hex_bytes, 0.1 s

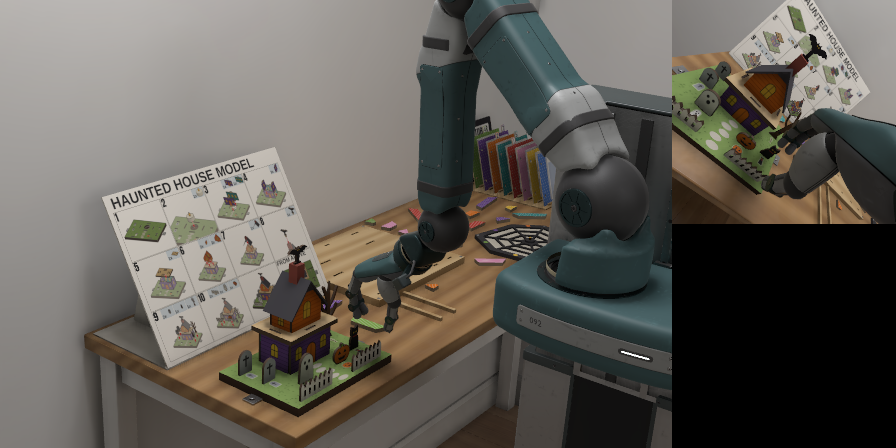R 87 725 1513, 2 99 15, -74 -8 66, 46, tips 15 17 125, 22 78 126, 4 77 125. Base. Camera 1620, 1 35 94, 100 -3 0

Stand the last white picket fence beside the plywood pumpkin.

7697FC79084680684A6048008008008008008007FF80C803800800800
